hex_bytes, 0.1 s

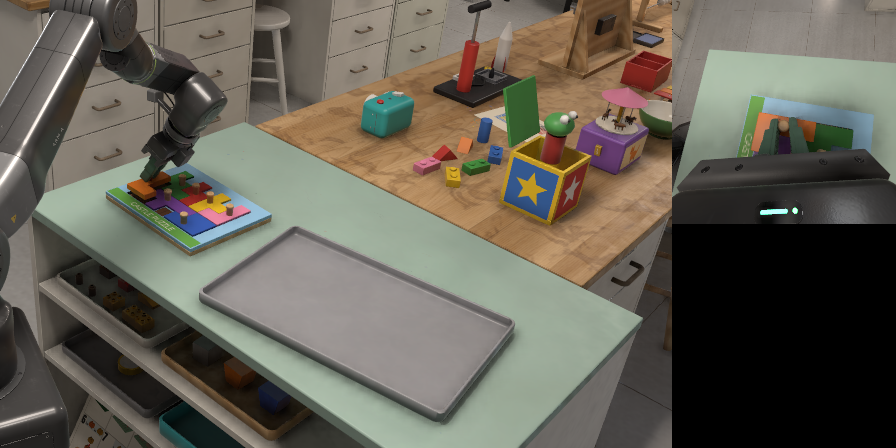R -287 861 1557, -47 86 20, 46 5 89, 14. Base. Camera 919, 6 52 85, 99 -11 0

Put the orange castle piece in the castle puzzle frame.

800800800800800800FF6800800800
